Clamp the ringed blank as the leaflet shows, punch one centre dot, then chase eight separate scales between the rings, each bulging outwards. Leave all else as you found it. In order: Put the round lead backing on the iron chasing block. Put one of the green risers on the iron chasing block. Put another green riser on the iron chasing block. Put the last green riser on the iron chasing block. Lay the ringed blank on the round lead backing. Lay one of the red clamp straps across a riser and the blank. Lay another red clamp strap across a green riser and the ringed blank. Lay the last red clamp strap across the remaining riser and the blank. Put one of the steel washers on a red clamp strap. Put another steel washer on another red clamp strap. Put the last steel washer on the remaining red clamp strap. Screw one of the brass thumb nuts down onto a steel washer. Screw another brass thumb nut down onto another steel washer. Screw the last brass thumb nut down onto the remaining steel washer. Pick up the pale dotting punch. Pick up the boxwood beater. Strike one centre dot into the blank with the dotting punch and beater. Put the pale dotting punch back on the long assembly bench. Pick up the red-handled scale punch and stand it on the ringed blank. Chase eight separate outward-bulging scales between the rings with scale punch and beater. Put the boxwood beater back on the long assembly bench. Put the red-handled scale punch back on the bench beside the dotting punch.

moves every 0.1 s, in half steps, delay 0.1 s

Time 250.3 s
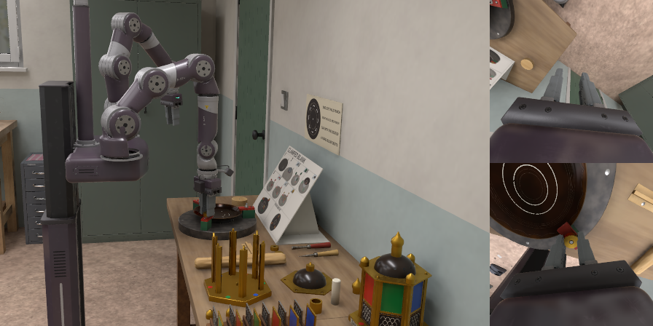C512 R469648684500600500569500428026e461521680 L425586796507600506434500575034e388486749

hold
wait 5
R500500497500500500510
hold
R501502499500492500500
R500500500500454500500
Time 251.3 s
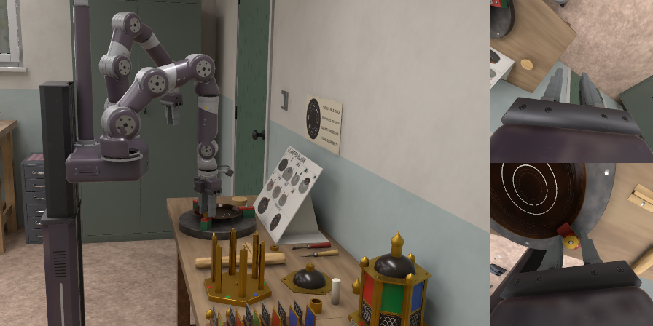C512 R469648684500600500571500430036e461522680 L426586796507600506434500575034e388486749

R500498500499412499500
R497498500499390499500
R497500500500386500500
R499498499500386500500e489502494 Le500498500
R499498499500386500500
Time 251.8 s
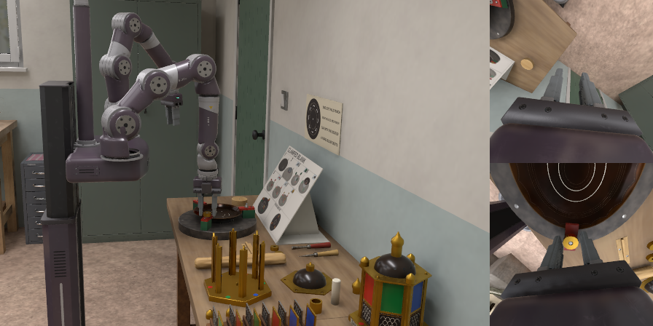C512 R469648684500600500598500518036e461522680 L426586796507600506434500575034e388486749

R499498499499388499500
R499498499499386499500
R499500499500386500500
R499500499500388500500
R499500499500388500500
